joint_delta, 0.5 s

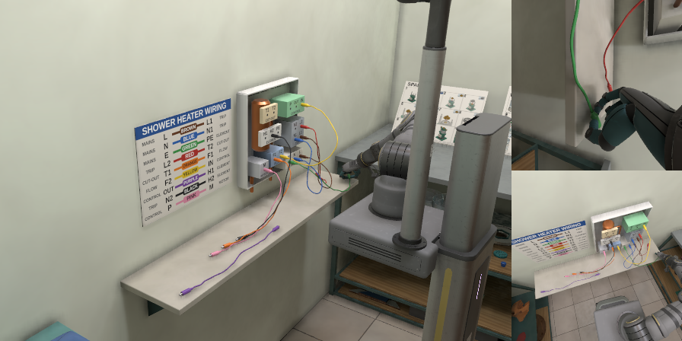R joints 81 77 38 68 26 21 -143, 460 -453 9, 29 -51 -81, 86 50 0, 1, tips 15 30 90, 19 48 91, 5 38 53. Torso joints 589. Base. Camera -510 1363 835, 59 -72 -37, -77 -63 1

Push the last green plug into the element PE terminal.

R514471507540501489503499t503504498i497496498m500500500 B500500500
